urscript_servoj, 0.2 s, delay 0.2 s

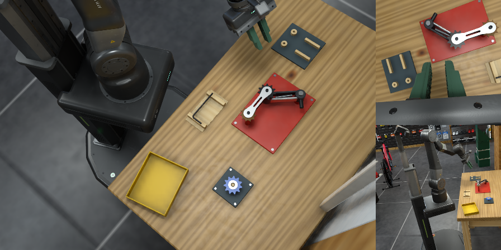R joints -34 8 114 -31 47 -88, 439 90 220, 42 -17 -89, -59 -80 -12, 18. Torso joints 459. Camera 494 -456 1109, -18 31 -94, 96 28 -9
servoj([-0.6010, 0.1391, 1.9857, -0.5455, 0.8230, -1.5384])
rq_move(212)
set_torso([0.459])

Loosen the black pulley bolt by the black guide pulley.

servoj([-0.2985, 0.2959, 1.7871, -0.1631, 0.9128, -1.9490])
